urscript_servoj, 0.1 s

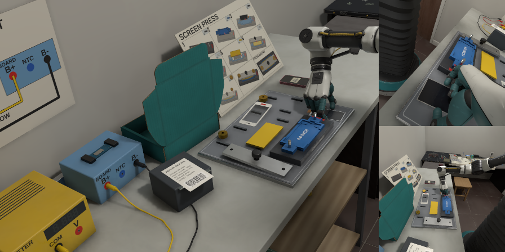R joints 19 44 52 76 -101 -95, 313 -486 11, -25 7 -97, 26 97 0, 32, tips 16 14 108, 16 79 109, 7 43 74, -10 40 66, -22 39 60. Torso joints 444. Base. Camera 280 760 771, 31 -79 -53, -95 -29 -12
servoj([0.3337, 0.7681, 0.9149, 1.3235, -1.7567, -1.6587])
rq_move(169)
set_thumb([0.016, 0.014, 0.108])
set_index([0.016, 0.079, 0.109])
set_middle([0.007, 0.043, 0.074])
set_ring([-0.010, 0.040, 0.066])
set_little([-0.022, 0.039, 0.060])
set_torso([0.444])
set_base([0.000, 0.000, 0.0000])

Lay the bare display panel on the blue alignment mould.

servoj([0.3422, 0.7597, 0.8914, 1.3096, -1.7516, -1.6764])
rq_move(168)
set_thumb([0.016, 0.014, 0.109])
set_index([0.015, 0.080, 0.110])
set_little([-0.021, 0.039, 0.059])
set_base([0.000, 0.000, 0.0002])
